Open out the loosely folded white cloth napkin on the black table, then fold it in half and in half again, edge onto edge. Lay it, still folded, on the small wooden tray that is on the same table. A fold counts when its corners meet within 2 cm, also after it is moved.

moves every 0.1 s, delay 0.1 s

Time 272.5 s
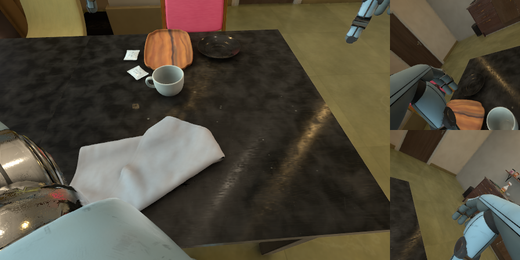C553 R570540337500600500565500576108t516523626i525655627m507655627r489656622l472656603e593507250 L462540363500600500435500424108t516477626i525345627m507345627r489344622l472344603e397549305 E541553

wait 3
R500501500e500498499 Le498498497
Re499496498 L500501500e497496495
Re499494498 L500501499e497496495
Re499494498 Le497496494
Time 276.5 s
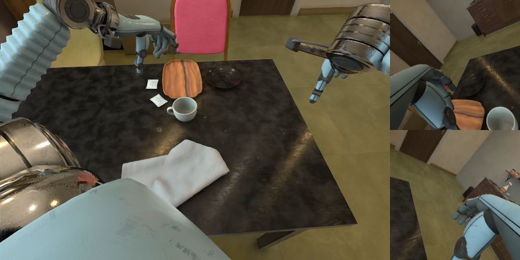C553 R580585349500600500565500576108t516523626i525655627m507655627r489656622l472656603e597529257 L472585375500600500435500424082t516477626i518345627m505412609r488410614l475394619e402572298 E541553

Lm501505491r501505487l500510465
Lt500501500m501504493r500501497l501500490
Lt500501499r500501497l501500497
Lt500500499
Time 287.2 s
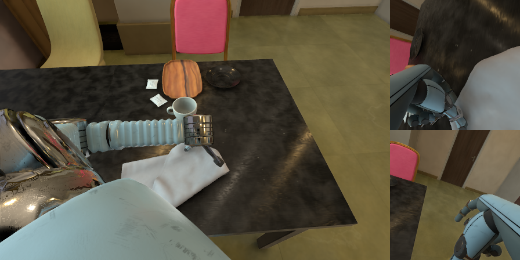C553 R624586301475597507527500596073t516523626i516655627m507569582r491563571l479561563e604580201 L495648345449585488464466413013t517438627i516386627m507430582r490437572l479439562e429592310 E541553

L500503500
L500503500
L500504499
L500505499
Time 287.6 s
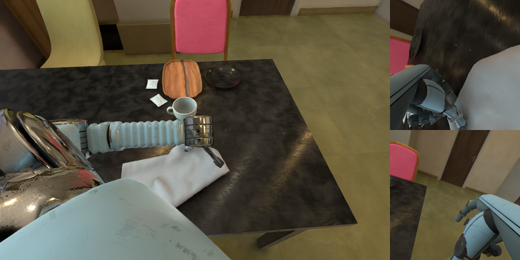C553 R624586301475597508527499596073t516523626i516655627m507569582r491563571l479561563e604581201 L495649346449585488464466413013t517438627i516387627m507430582r490437572l479439562e429592310 E541553

L500500500
L499499499
Li500498501
Li500498501
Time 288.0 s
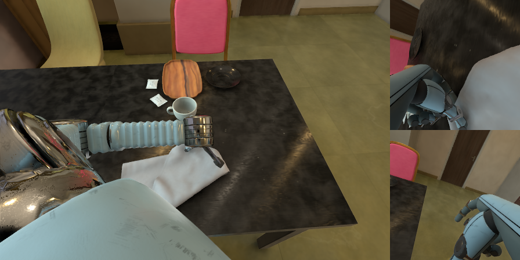C553 R624586301475597508527499596073t516523626i516655627m507569582r491563571l479561563e604581201 L495649346449585488463466413013t517438627i516386627m507430582r490437572l479439562e429592310 E541553

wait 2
L497498496
L495495492501500500500
L494496490502500499500
L494499489502500499500i500501500
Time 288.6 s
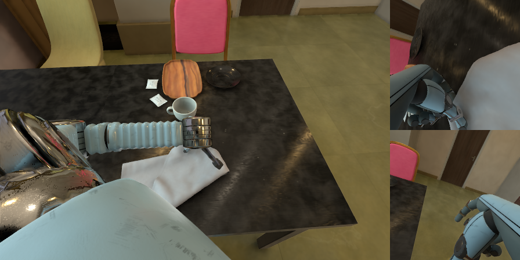C553 R624586301475597507527500596073t516523626i516655627m507569582r491563571l479561563e604580201 L494648344449585489464467413014t517438627i516385628m507430582r490437572l479439562e428592309 E541553

L497500493
Li500501499
hold
Lt499496499i500505500
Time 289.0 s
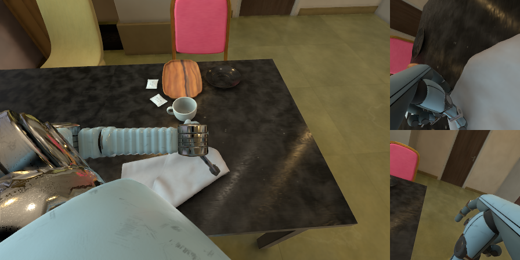C553 R624586301475597507527500596073t516523626i516655627m507569582r491563571l479561563e604580201 L493647341450586490463469412013t517438627i516386627m507430582r490437572l479439562e426592308 E541553

Li500505500
Lt499496499i500505500
Lt499495501i500505500
Lt499495501i500505500
Lt499496501i500505500
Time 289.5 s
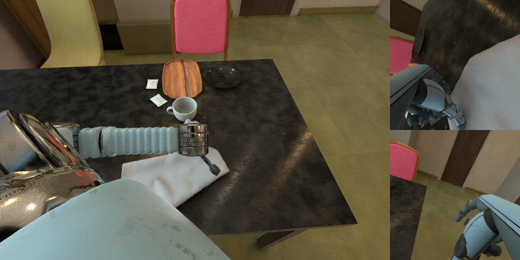C553 R624586301475597507527500596073t516523626i516655627m507569582r491563571l479561563e604580201 L493647341450586490463469412004t517432627i516392627m507431582r490437572l479439562e426592308 E541553

Lt499495499i500505500
Li501505500
Lt499497499i501505500
Li501505500
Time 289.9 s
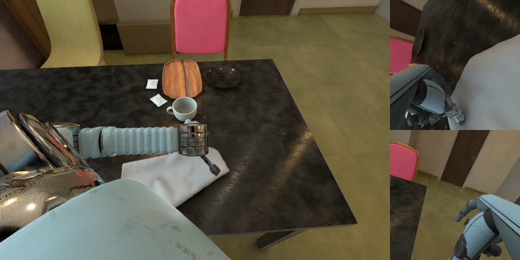C553 R624586301475597507527500596073t516523626i516655627m507569582r491563571l479561563e604580201 L493647341450586490463469412000t518427627i517396628m507432582r490437572l479439562e426592308 E541553

Lt498493499i500505500
Li500505500
Lt498497500i500505500
Lt498498499i500505500
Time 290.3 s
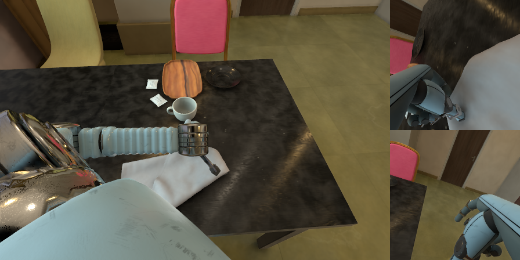C553 R624586301475597507527500596073t516523626i516655627m507569582r491563571l479561563e604580201 L493647341450586490463469412000t518422627i517400628m507431582r490437572l479439562e426592308 E541553

Lt498494498i500505500
Li500506500
Li501506500
Li501506499
Li501506499
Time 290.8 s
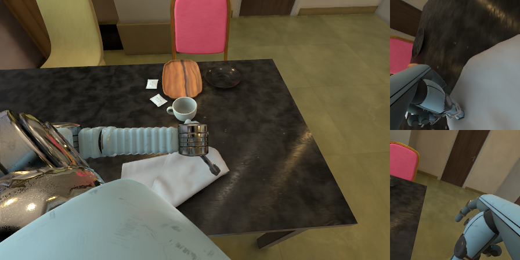C553 R624586301475597507527500596073t516523626i516655627m507569582r491563571l479561563e604580201 L493647341450586490463469412000t518419626i518404629m507430582r490437572l479439562e426592308 E541553

Lt498500500i500502499
Lt499493497i502510496m500501498r500500498l501500499
Lt500486494i503518492m500501496r500500496l501500496
Lt500481492i504524490
L499499500i504523490m501501496r500500496l501500496
Li504522491m501501496r500500496l501500497
L500499500m501501496r500500496l501500497
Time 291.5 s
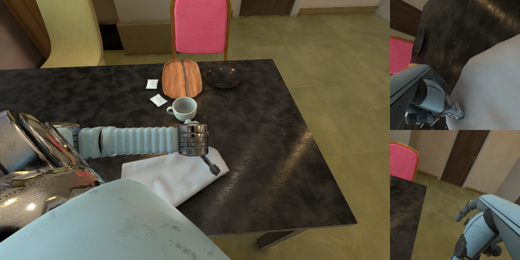C553 R624586301475597507527500596073t516523626i516655627m507569582r491563571l479561563e604580201 L493647341450586490463469412000t518419626i518406627m507430580r491438567l479439558e425592308 E541553

L500498500t500479490i504524490r500500496l500500497
Lr499500496l500500497
L500499500r499500496l500500497
L500499500m501501496l500499497
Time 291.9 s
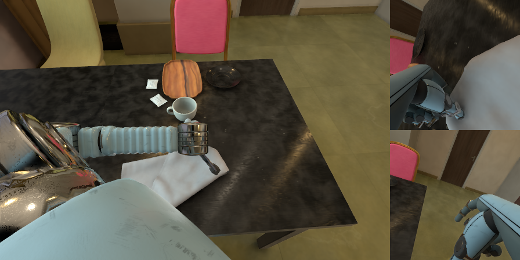C553 R624586301475597507527500596073t516523626i516655627m507569582r491563571l479561563e604580201 L493647341450586490463469412000t518419626i519406627m507432580r491438563l479439554e425591308 E541553

L500498500r500499498
Li504524491m501501496r500498498l500499498
L499499500
L499499499r499498499
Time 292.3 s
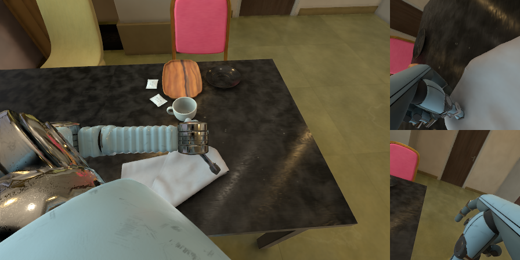C553 R624586301475597507527500596073t516523626i516655627m507569582r491563571l479561563e604580201 L493646341450586490463469412000t518420626i519407627m506433581r491438559l478437551e426591308 E541553

L500498499m501501496r499498499
hold
hold
hold
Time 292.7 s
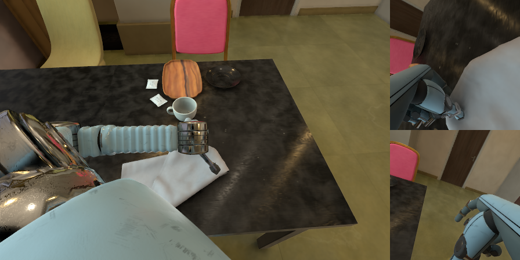C553 R624586301475597507527500596073t516523626i516655627m507569582r491563571l479561563e604580201 L493646341450586490463469412000t518420626i518407627m506433581r490435558l478437551e426591308 E541553

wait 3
E497499
E479496
E449491
E416485
E393481
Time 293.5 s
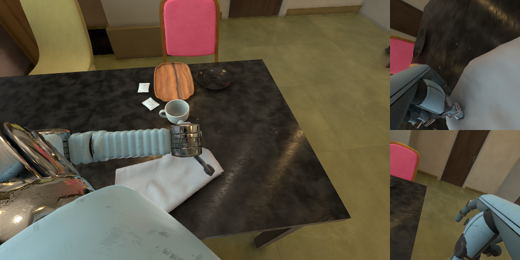C552 R618586311475597505519500598073t516523626i516655627m507569582r491563571l479561563e606581210 L484646340451586486471469410000t518420626i518407627m506433581r490435558l478437551e420592302 E536552

E388480
E403483
E434488
hold
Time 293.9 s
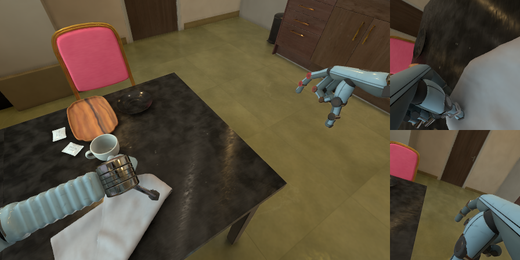C548 R570588354475597494474500597073t516523626i516655627m507569582r491563571l479561563e605582258 L437648321462586466514469406000t518420626i518407627m506433581r490435558l478437551e396593258 E510547

hold
hold
hold
hold
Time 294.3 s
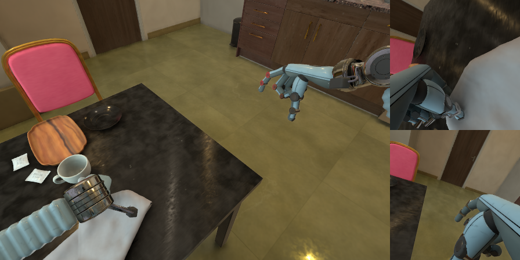C546 R555588361476597491462500593073t516523626i516655627m507569582r491563571l479561563e600583271 L427648313467586461525469408000t518420626i518407627m506433581r490435558l478437551e394594245 E503546

hold
Rt500501500i500498500 L504492505501502500500
Rt500503501i500496502m500500499 L509482511503504499500
Rt500504500i500496500m500500499 L514473517504505498500
R500501500t500504501i500493502m500500498r500500498l501500498 L517467521505506498500
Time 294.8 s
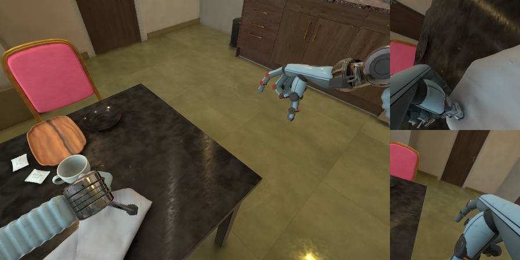C546 R555588361476597491462500593070t516525627i516653628m507569581r491563571l479561563e600583271 L429643316466587465521471407000t518420626i518407627m506433581r490435558l478437551e394593249 E503546

Rt500502499i500498499m500500501r499500500l501500500 L519464523505507497500
Rt500503499i500497499m500500501r500500501 L521463523505508497500
R500500499i500498499 L522462522505508497500e504492527
Rt500503502i500496500 L523463520505507497500
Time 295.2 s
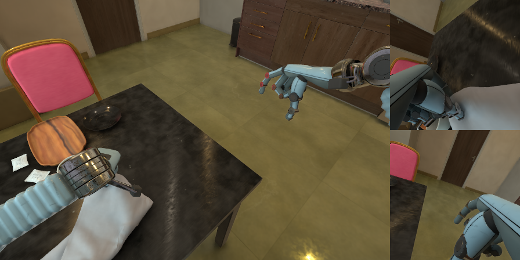C546 R555588362476597491462500593064t516529626i516648628m507569581r491563571l479561563e600583271 L437629325466591475511477403000t518420626i518407627m506433581r490435558l478437551e395592257 E503546

R500501500t500503502i500496500 L525463517505507497500
Rt500506500i500495500 L527463515505508496500
Ri500497500 L527463515505508496500
Ri500497500 L528463514504508496500
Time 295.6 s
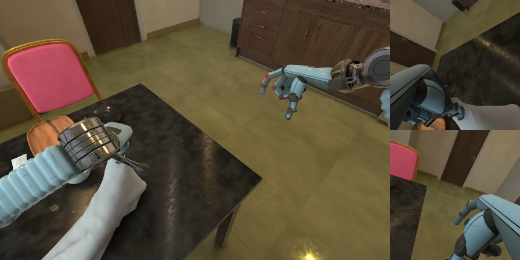C546 R555589361476597491462500593056t516533628i516643627m507569581r491563572l480561563e600583270 L448612334468594486498484401000t518420626i518407627m506433581r490435558l478437551e399589269 E503546

L528463514504508496500
Rt500504499i500496500 L528464514505508495500
R500500499 L527463513505508495500
Rt500505500i500496500 L525462511504509495500
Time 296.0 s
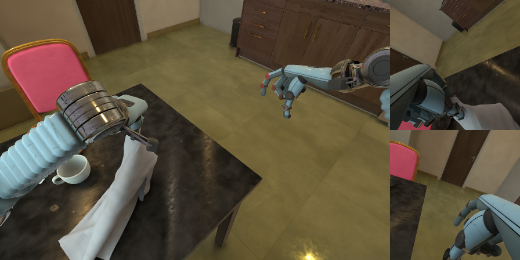C546 R555589361476597491462500593051t516537627i517638627m507569581r491563572l480561563e600583270 L462594342474597497484493402000t518420626i518407627m506433581r490435558l478437551e408584284 E503546

Rt500505500 L521460509504510494500
R500501500t500505501i500497500 L517459506505511493500
Rt500502500i500497500l500500499 L512460503506512492500
Rt500506501i500491501m500499497r499500497l500500497 L509461501505512492500
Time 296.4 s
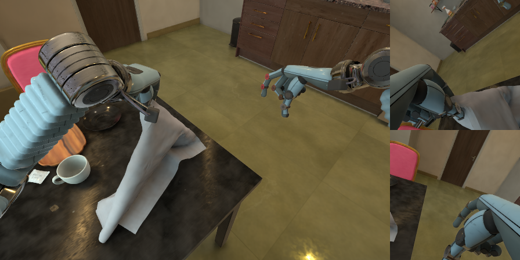C546 R555589361476597491462500593044t517542628i517635627m507569581r491563572l480561563e600583270 L471579346482598506470500405000t518420626i518407627m506433581r490435558l478437551e410579290 E503546

Rt500502500i500497500m500499500r499500500l501500500 L507462501504513492500
Rt500504500i500495500m500499496r500500496l501500496 L506462501504513492500
Rt499499500i499500500m500500501r500501501l501500501 L506462501504513492500
R500500499t499501500i500497500m500500499r500501499l501500499 L506462500504513491500
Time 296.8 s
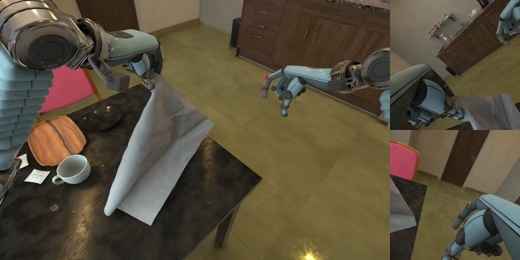C546 R555589361476597491462500593037t517545628i517629628m507569580r491563570l479561561e600583270 L475561347496599515453511413000t518420626i518407627m506433581r490435558l478437551e410575293 E503546

Ri500499500m500500502r500501503l501500502 L506462500503512491500
R500500500t499502500i500497500m500499498r500500499l501500499 L505462501502511493500m501501496
Rt500504500i500500499m500500501r500500502l501500502 L504465501502509495500
Rt500504500i500499500 L503470500501506496500
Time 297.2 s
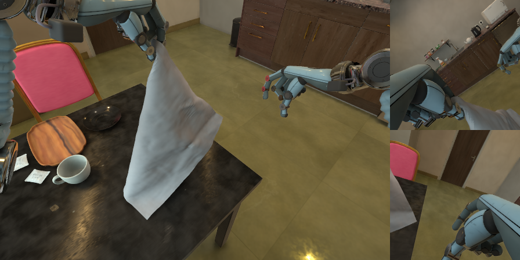C546 R555589361476597491462500593036t516546628i516627628m507569581r491563571l480561562e600583270 L479544347511598519439521424000t518420626i518407627m506434581r490435558l478437551e411569297 E503546

R500500499t500504500 L501472500500504497500
Rt500504500i500499500 L501473500500502498500
Rt499500500i500499500m500499500r499500499 L501473500501501499500
Rt499501500i500497500m500499497r499500497l500500497 L500473500
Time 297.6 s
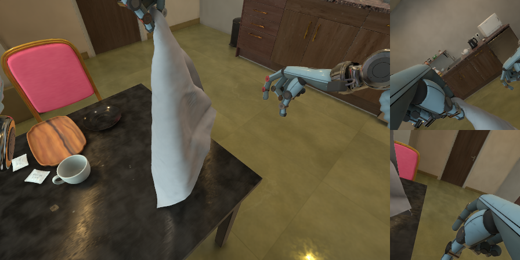C546 R555590361476597491462500593031t517551628i516625627m507570582r491563572l480561563e600584270 L480530347517597518434525429000t518419626i518407627m506434581r490435558l478437551e413559302 E503546

R500500500i500499500m500499500r500500499l500500499 L499476500500500499500
Rt500502500i500498500m501499498r500500498l501500498 L500481499
Rt500503500i500501500m500500501r500500501l501500501 L500489500
Rt500501500i500498500m500499499
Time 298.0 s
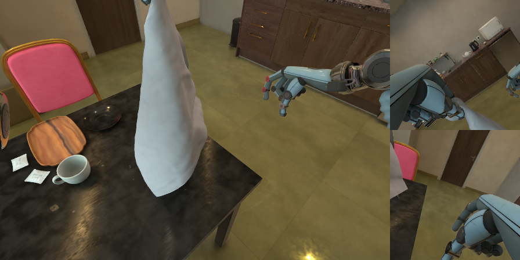C546 R555590361476597491462500593030t516551628i516624627m507569581r491563570l479561561e600584270 L480521348518597518434526429000t518419626i518407628m506434581r490435558l478437551e414552304 E503546

Rt500502500i500501500m500499500 Lm501501496
Ri500498500m500499499r500500499l501500500
Ri500501500m500500501r500500501l501500501
hold
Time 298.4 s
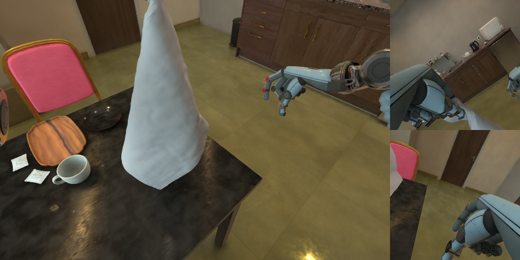C546 R555590361476597491462500593027t517552628i516623627m507569581r491563571l479561562e600584270 L480520348518597518434526429000t518419626i518406628m507434581r490435558l478437551e414552304 E503546

hold
hold
R500500499
hold
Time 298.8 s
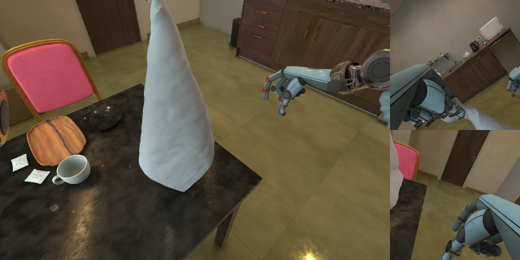C546 R555590361476597491462500593028t517553628i516624627m507570582r491563572l480561563e600584270 L480520348518597519435526429000t519419626i518406628m507434581r490435558l478437551e414552304 E503546

L500499499
Lm501501496
hold
hold
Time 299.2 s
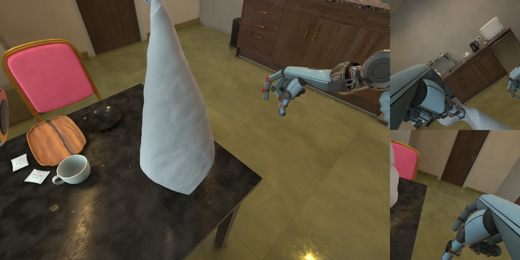C546 R555590361476597491462500593028t517553628i516624627m507570582r491563572l480561563e600584270 L480520348518597518435526429000t519419626i518407627m507435581r490435558l478437551e414552304 E503546

hold
hold
hold
hold
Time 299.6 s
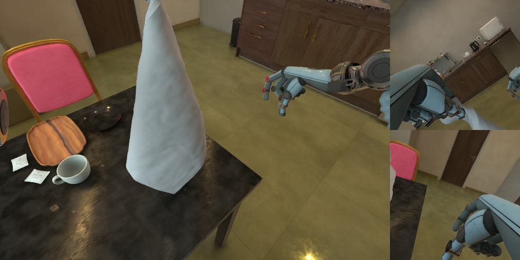C546 R555590361476597491462500593028t517553628i516624627m507570582r491563572l480561563e600584270 L480520348518597518434526429000t519419626i518407627m507435581r490435558l478437551e414552304 E503546

hold
hold
hold
hold
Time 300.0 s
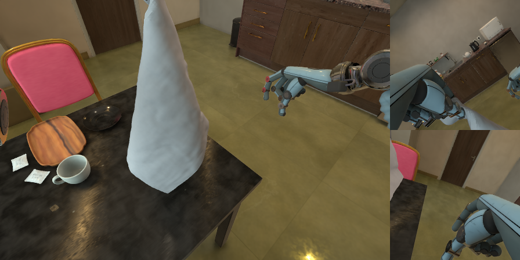C546 R555590361476597491462500593028t517553628i516624627m507570582r491563572l480561563e600584270 L480520348518597518434526429000t519419626i518407627m507435581r490435558l478437551e414552304 E503546

hold
hold
hold
hold
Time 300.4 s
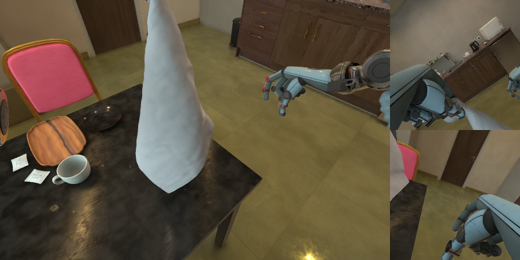C546 R555590361476597491462500593028t517553628i516624627m507570582r491563572l480561563e600584270 L480520348518597518434526429000t519419626i518407627m507435581r490435558l478437551e414552304 E503546

hold
hold
hold
hold
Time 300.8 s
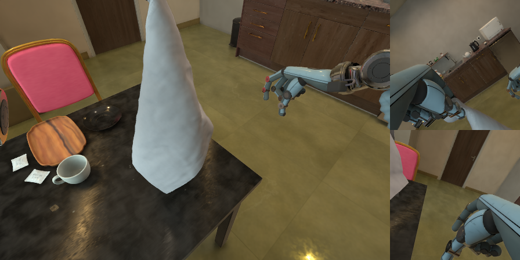C546 R555590361476597491462500593028t517553628i516624627m507570582r491563572l480561563e600584270 L480520348518597518434526429000t519419626i518407627m507435581r490435558l478437551e414552304 E503546

hold
hold
Lm500501496
hold
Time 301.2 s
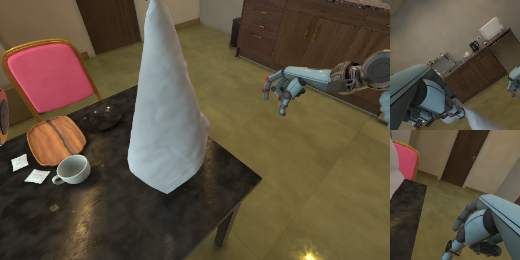C546 R555590361476597491462500593028t517553628i516624627m507570582r491563572l480561563e600584270 L480520348518597518434526429000t519419626i518407627m507435581r490435558l478437551e414552304 E503546

hold
Lm501501496
hold
hold
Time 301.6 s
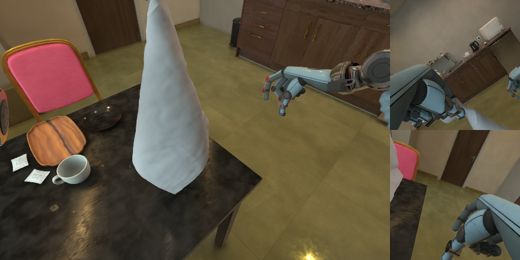C546 R555590361476597491462500593028t517553628i516624627m507570582r491563572l480561563e600584270 L480520348518597518434526429000t519419626i518407627m507436580r490435558l478437551e414552304 E503546

hold
hold
Lm501501496
hold
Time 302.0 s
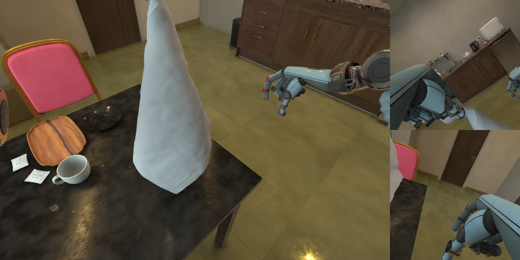C546 R555590361476597491462500593028t517553628i516624627m507570582r491563572l480561563e600584270 L480520348518597518434526429000t519419626i518407627m507436580r490435558l478437551e414552304 E503546

hold
hold
hold
hold
